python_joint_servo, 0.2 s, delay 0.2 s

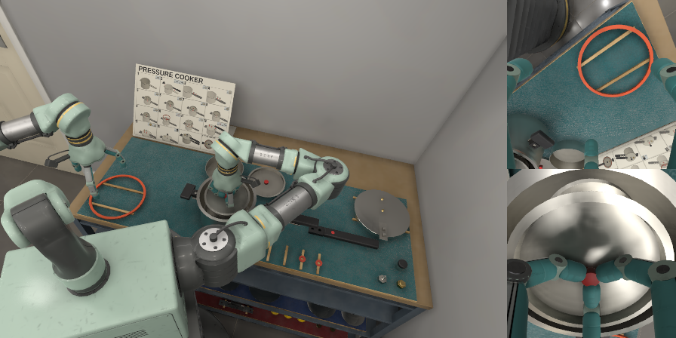R joints 80 70 -78 135 -129 114 88, 341 -313 126, 0 1 -100, -48 88 1, 11, tips 0 -14 131, 11 7 132, -11 7 131. L joints 96 22 -79 107 -126 126 97, 440 54 227, 0 0 -100, 57 82 0, 130, tips 0 73 147, 63 -36 147, -63 -37 147. Torso joints 304. Base. Camera -232 -177 976, 60 -23 -76, -28 -96 7
right.servo_j([1.390, 1.225, -1.367, 2.359, -2.251, 1.997, 1.540])
right.gripper.move(0.011)
right.move_thumb(0.000, -0.014, 0.131)
right.move_index(0.011, 0.007, 0.132)
right.move_middle(-0.011, 0.007, 0.131)
left.servo_j([1.669, 0.382, -1.379, 1.865, -2.196, 2.197, 1.690])
left.gripper.move(0.130)
left.move_thumb(0.000, 0.073, 0.147)
left.move_index(0.063, -0.036, 0.147)
left.move_middle(-0.063, -0.037, 0.147)
torso.move(0.304)
base.move(0.000, 0.000, 0.000)

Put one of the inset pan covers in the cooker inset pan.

right.servo_j([1.372, 1.219, -1.371, 2.360, -2.263, 1.981, 1.553])
right.move_thumb(0.000, 0.006, 0.114)
right.move_index(-0.015, -0.010, 0.101)
right.move_middle(0.015, -0.009, 0.103)
left.move_index(0.063, -0.037, 0.147)
base.move(0.000, 0.000, 0.001)
